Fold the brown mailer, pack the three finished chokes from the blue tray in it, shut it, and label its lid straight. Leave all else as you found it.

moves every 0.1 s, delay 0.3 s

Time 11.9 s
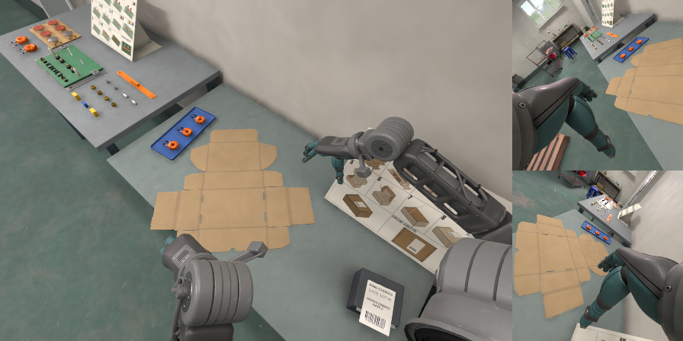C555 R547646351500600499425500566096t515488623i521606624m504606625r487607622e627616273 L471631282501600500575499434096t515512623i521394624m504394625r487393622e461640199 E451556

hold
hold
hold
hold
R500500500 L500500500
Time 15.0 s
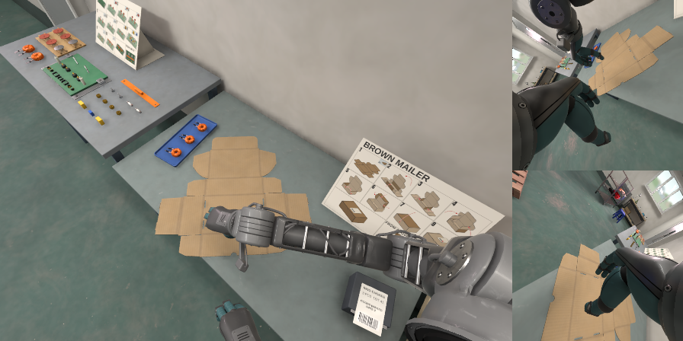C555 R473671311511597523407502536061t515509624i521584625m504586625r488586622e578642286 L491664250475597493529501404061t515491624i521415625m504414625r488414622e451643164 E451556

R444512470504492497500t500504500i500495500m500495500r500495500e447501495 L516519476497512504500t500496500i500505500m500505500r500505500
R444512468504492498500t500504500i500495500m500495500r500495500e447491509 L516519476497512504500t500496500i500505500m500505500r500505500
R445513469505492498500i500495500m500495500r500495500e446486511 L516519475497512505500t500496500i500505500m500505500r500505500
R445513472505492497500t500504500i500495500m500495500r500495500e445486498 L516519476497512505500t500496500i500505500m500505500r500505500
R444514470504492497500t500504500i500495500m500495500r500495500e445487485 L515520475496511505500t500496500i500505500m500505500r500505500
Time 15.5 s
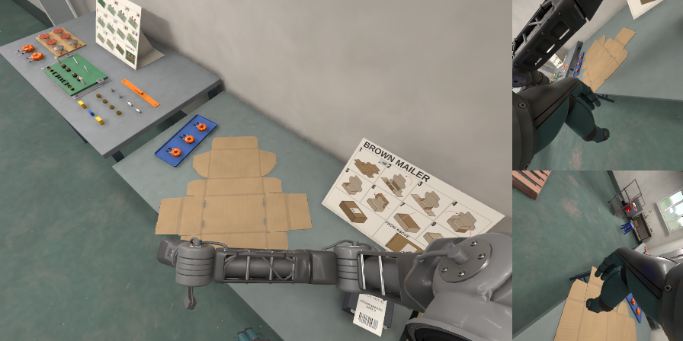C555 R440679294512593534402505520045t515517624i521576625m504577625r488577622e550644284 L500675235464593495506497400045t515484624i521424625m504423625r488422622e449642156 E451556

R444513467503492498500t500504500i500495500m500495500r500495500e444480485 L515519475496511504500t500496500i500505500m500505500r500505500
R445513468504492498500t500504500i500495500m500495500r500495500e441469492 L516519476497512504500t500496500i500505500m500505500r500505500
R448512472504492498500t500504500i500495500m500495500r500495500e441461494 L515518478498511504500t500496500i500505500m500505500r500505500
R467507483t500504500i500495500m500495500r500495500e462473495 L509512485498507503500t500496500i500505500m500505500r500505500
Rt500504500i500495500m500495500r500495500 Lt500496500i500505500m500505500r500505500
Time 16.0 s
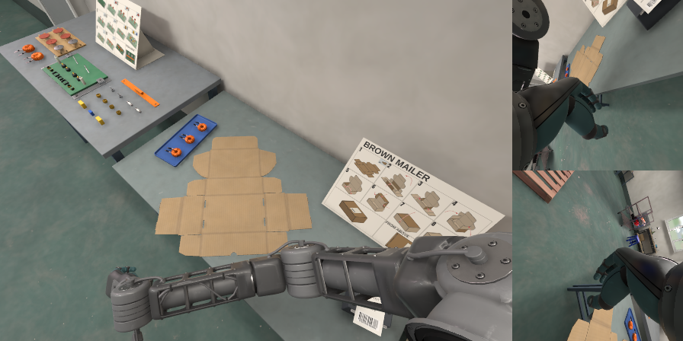C555 R414685279512590543401509508033t515521624i521569625m504570625r488570622e519633280 L507684224456590498487492401033t515479624i521431625m504430625r488429622e448640151 E451556

R501502500499500500500t500504500i500494500m500495500r500495500 Lt500496500i500505500m500505500r500505500
R501501501t500504500i500494500m500495500r500495500 Lt500496500i500506500m500505500r500505500
Rt500504500i500494500m500495500r500495500 Lt499496500i500506500m500505500r500505500
Rt500505500i500494500m500495500r500495500 Lt499495500i500506500m500505500r500505500
Rt500505500i500494500m500495500r500495500 Lt500495500i500506500m500505500r500505500
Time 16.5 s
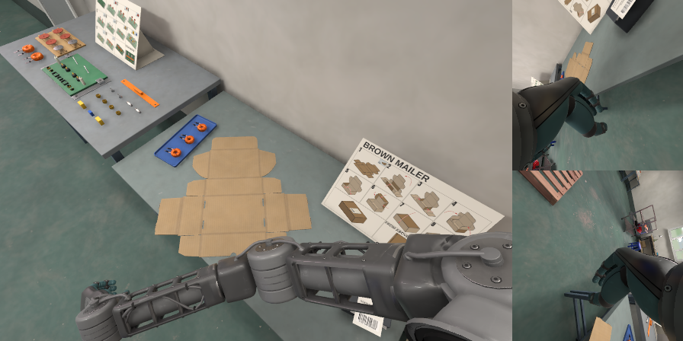C555 R405687275511588545401511504018t515528624i521560626m504562625r488562622e510625279 L509687220454589499481489402018t516473624i521440626m504438625r488438622e448640150 E451556

Rt499505500i500494500m500495500r500495500 Lt500495500i500506500m500505500r500505500
R500501500t499505500i500495500m500495500r500495500 L501500501t500495500i500505500m500505500r500505500
Rt500505500m500495500r500495500 L501500501t500495500m500505500r500505500
Rt500505500m500495500r500496500 Lt500495500m500504500r500504500
Rt500505500 Lt500495500
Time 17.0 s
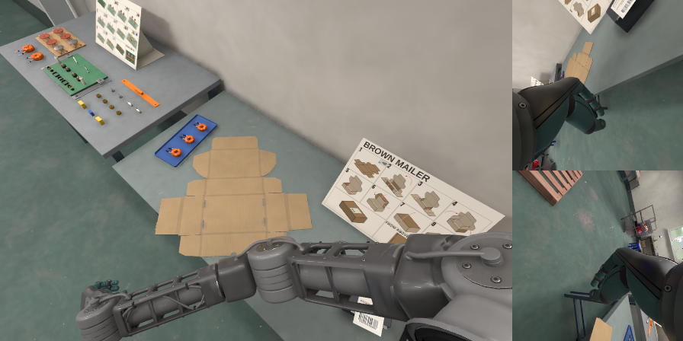C555 R405687275511589545401510504003t515535624i521552626m504554626r488554622e510626279 L509687220454589499481490402003t515465624i521448626m504446626r488446622e448640150 E451556

Rt500505500 Lt500495500
Rt500502499i500499499 E507501
Rt501505498i500497499m500499499 Lt500495498i500503498m500502499 E526505
Ri500498499 E556510
Ri500499499 Li500503499 E589515
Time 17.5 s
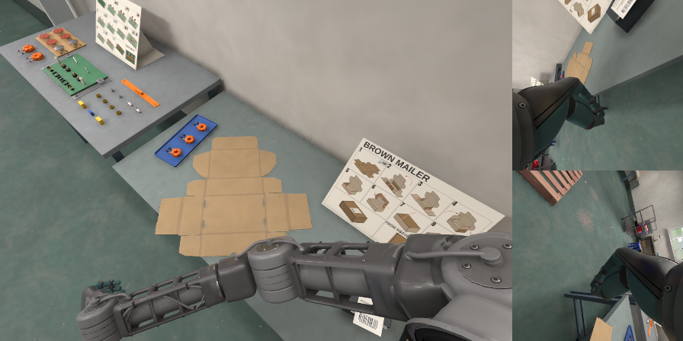C555 R405687276512589545401511505000t515539625i521550626m504550626r488551622e510626279 L509687220454589500481489402000t515460625i521449626m504449626r488449622e448640151 E452556

Rt501505499 Li500503499 E619520
E641524
E653527
E654527
Rt501505498 E644525
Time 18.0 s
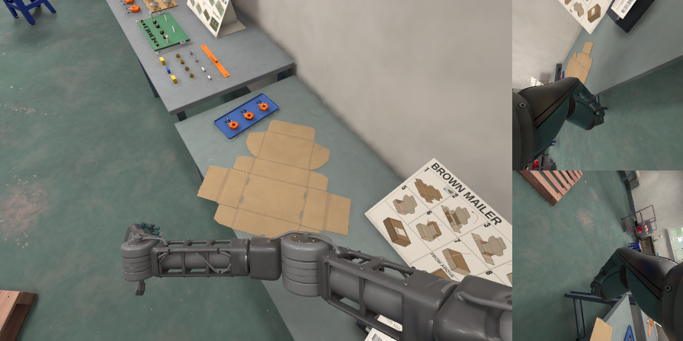C560 R435685315530589535413511549000t515539625i521548625m504549625r488551622e530624271 L503685219458589520439489421000t515459624i521449625m504450625r488449622e417639183 E478560

Ri500501500 E624521
E595516
E560510
hold
Rt500504499
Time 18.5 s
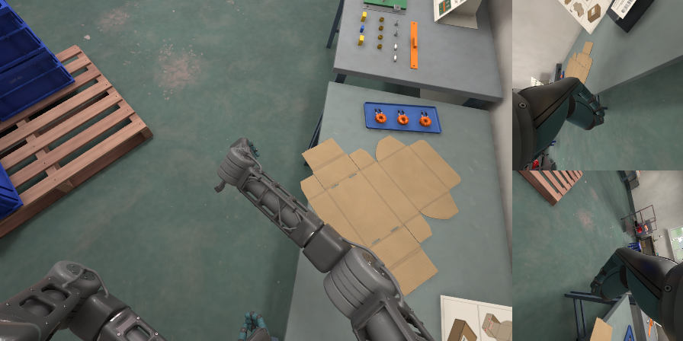C567 R505683339546589506467510594000t514539624i521548625m504549625r488551622e547622243 L493683222482589543402489481000t515459624i521449625m504450625r488449622e405637253 E520568

hold
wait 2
Ri501501500
hold
B501500498
B502500494
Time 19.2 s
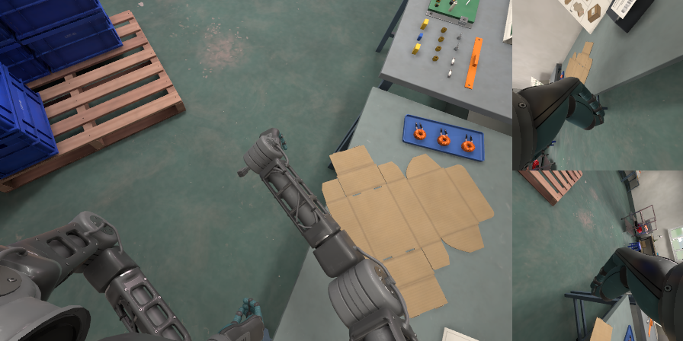C568 R516683338546589501478511597000t514539624i521548625m504549625r488551622e548622239 L491683223487589544401489492000t515459624i521449625m504450625r488449622e407637263 E526569

B503500489
B505500483
B508500477
B510500472
B512501468
B513501463
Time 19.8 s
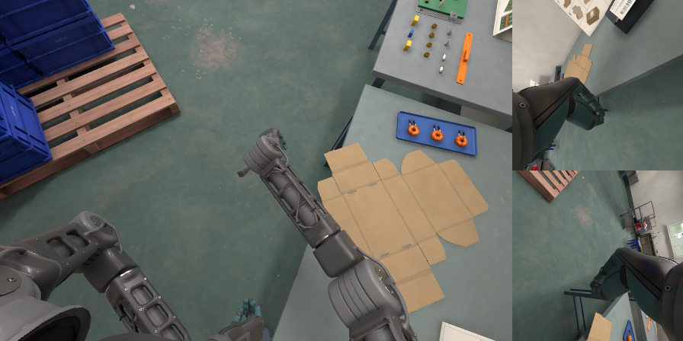C568 R516683338546589501477511597000t514539624i522548625m504549625r488551622e548622239 L491683223487589544401489492000t515459624i521449625m504450625r488449622e407637263 E526569

B516501458
B519502453
B522504448
B524505444
B527506440
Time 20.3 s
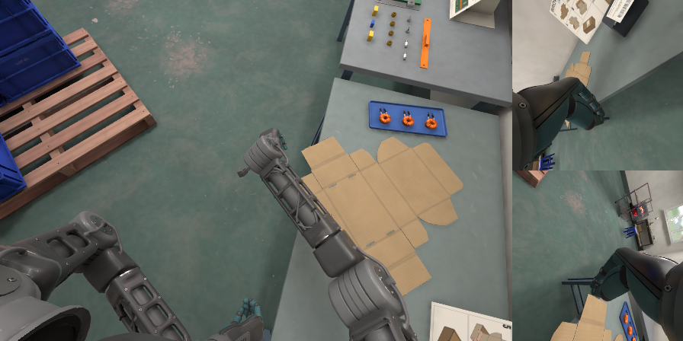C568 R516683338546589501477510597000t514539624i522548625m504549625r488551622e547622239 L491683223487589544401490492000t515459624i521449625m504450625r488449622e406637261 E526569

B529508436
B532511432
B535513429
B538516426
B539520423
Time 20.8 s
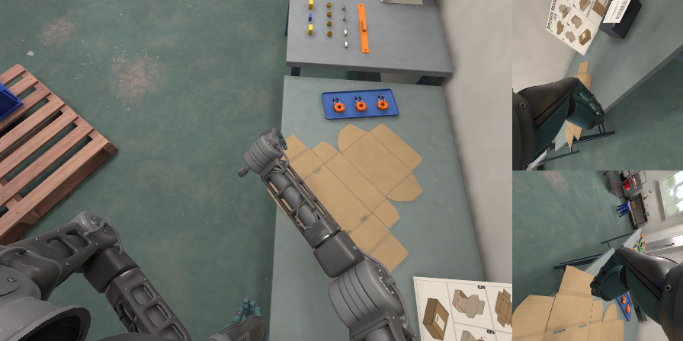C568 R516683338546589501477510597000t514539624i522548625m504549625r488551622e547622238 L491683223487589544401489492000t515459624i521449625m504450625r488449622e406637259 E526569

B540524421
B541527419
B542531416
B542535414
B541539413
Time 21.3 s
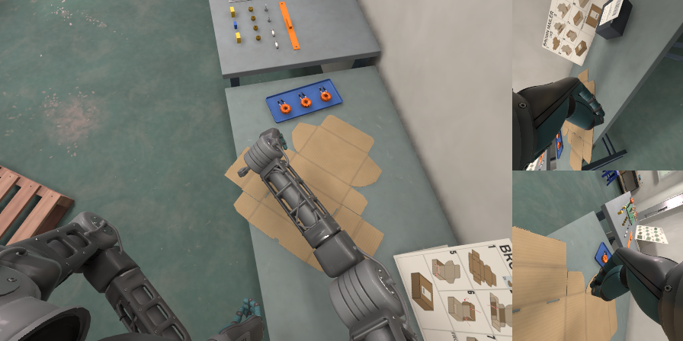C568 R516683338546589501477510597000t514539624i522548625m504549625r488551622e547622238 L491683223487589545401490492000t515459624i521449625m504450625r488449622e406637258 E526569

B539543412
B537546411
B534549411
B531551411
B528552411
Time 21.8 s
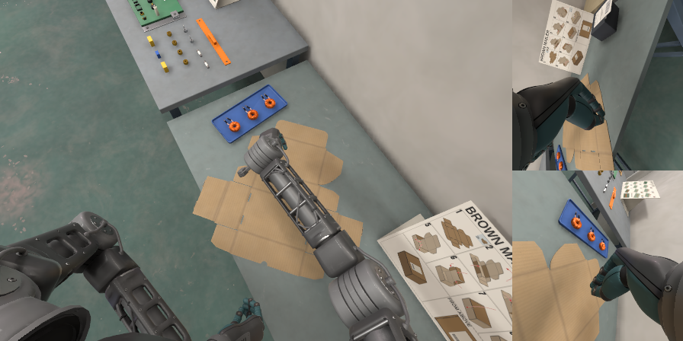C568 R516683338546589501477510597000t514539624i522548625m504549625r488551622e548622239 L491683223487589545401489492000t515459624i521449625m504450625r488449622e407637263 E526569

B524553411
B519554412
B515554413
B512553415
B509551417
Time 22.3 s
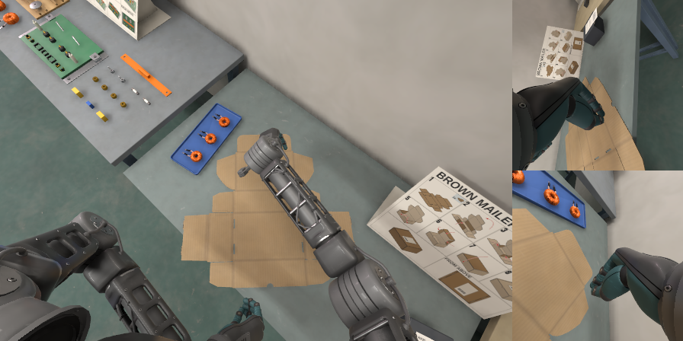C568 R516683338546589501477510597000t514539624i522548625m504549625r488551622e548622238 L491683223487589545401490492000t515459624i521449625m504450625r488449622e407637263 E526569

B505548419
B501545421
B498542424
B497540427
B495536430
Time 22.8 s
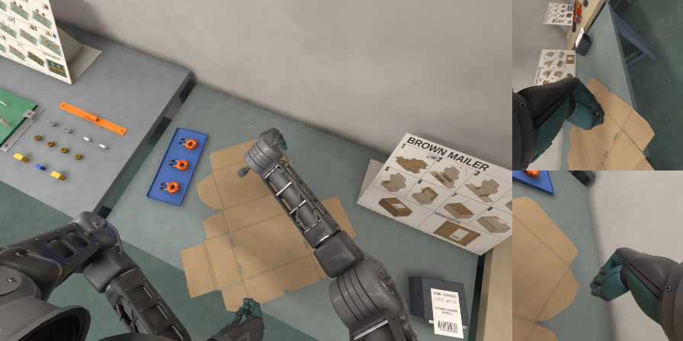C568 R516683338546589501477510597000t514539624i522548625m504549625r488551622e548622238 L491683223487589545401490492000t515459624i521449625m504450625r488449622e407637263 E526569

B493532434
B493529437
Ri500502500 B493526441
B492522445
B492519450
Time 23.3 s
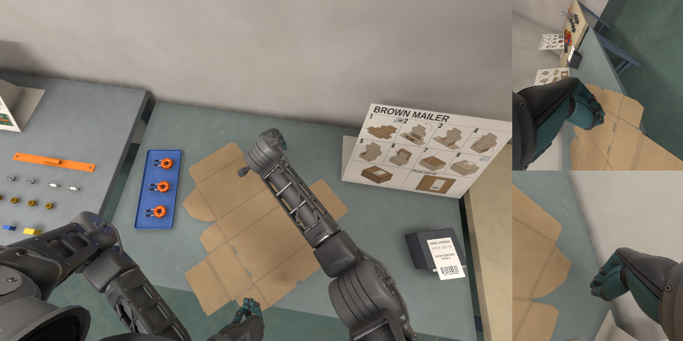C568 R516683338546589501477511597000t514539624i522548625m504549625r488551622e548622240 L491683223487589544401490492000t515459624i521449625m504450625r488449622e407637262 E526569

B493516455
B493514460
B494512464
B495510469
B495507474
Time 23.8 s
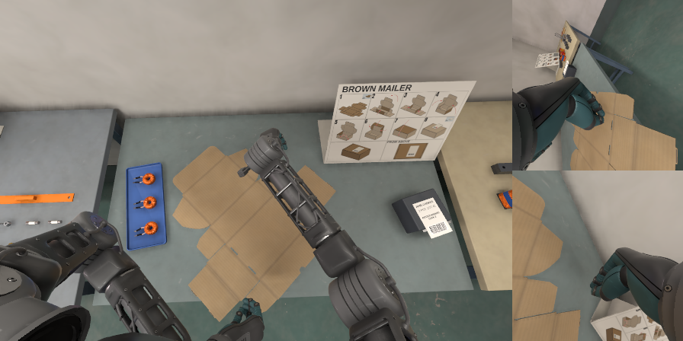C568 R516683338546589501477510597000t514539624i521548625m504549625r488551622e548622238 L491683223487589545401490492000t515459624i521449625m504450625r488449622e407637263 E526569

B496505479
B498504485
B499503490
hold
hold
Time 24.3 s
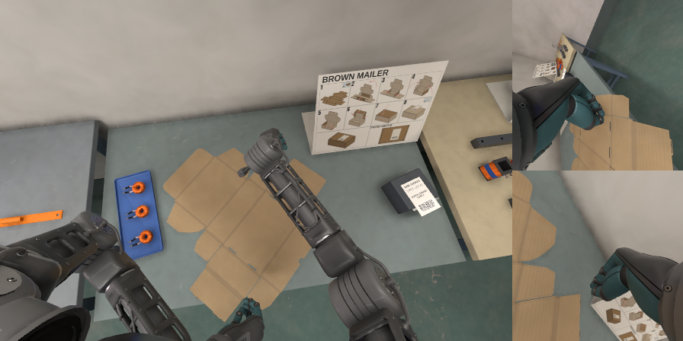C568 R516683338546589501477510597000t514539624i521548625m504549625r488551622e548622239 L491683223487589544401490492000t515459624i521449625m504450625r488449622e407637263 E526569

hold
hold
hold
Rt500503498
hold
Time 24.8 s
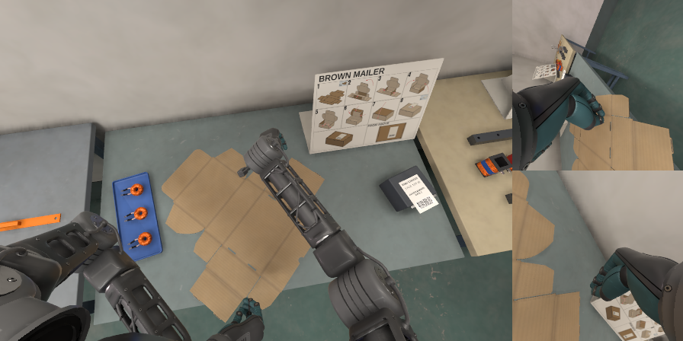C568 R516683338546589501478510597000t514539624i521548625m504549625r488551622e548622238 L491683223487589544401489492000t515459624i521449625m504450625r488449622e407637263 E526569

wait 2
Rt501504499
R500499500 L500499500
Re502506500 Le500507500
Re504511500 Le501512500
Re504513501 L500501500e501514500
R500500500 Le501510500
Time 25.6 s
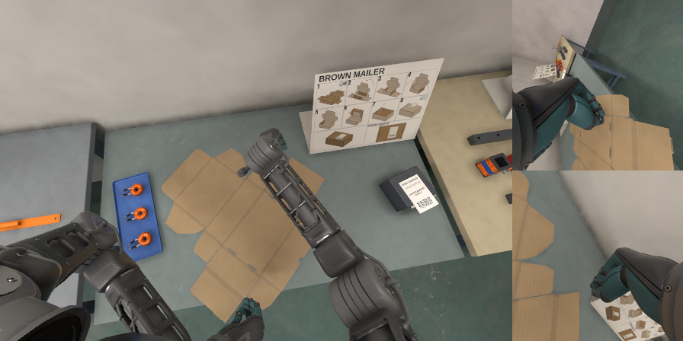C568 R516682338546589501477510597000t514539624i521548625m504549625r488551622e548621238 L491681223487589544401490492000t515459624i521449625m504450625r488449622e407636263 E526569

hold
hold
hold
hold
R500500500
